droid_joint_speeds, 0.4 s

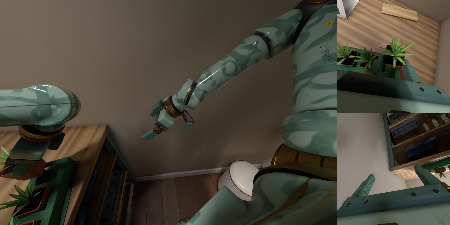R joints -29 132 26 136 52 -20 69, 464 -151 96, 46 52 -72, -76 65 -1, 110. L joints 129 16 -119 104 141 -133 23, 499 191 136, 19 68 -71, 97 -25 1, 55. Torso joints 249. Base. Camera 174 -47 430, 62 -41 -67, -56 -83 0

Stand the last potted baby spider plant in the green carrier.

[0.00, 0.00, -0.01, 0.00, 0.00, 0.00, -0.01, 0.00, -0.02, -0.09, -0.01, -0.01, 0.01, 0.04, 0.05, 0.52, 0.000, 0.000, 0.000, 0.000]
